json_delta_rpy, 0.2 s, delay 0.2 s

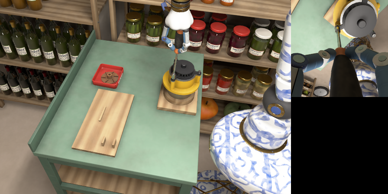R 398 -180 318, -6 0 -100, -98 -19 6, 18, tips 0 -14 146, 17 9 145, -16 9 146. Base. Camera 386 595 879, 10 -67 -73, -98 -18 3

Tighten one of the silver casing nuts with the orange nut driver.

{"arm": {"position": {"x": -2.2, "y": -0.8, "z": 14.3}, "rotation": {"roll": 1.1, "pitch": -0.1, "yaw": 21.3}, "grip": 0.02}}
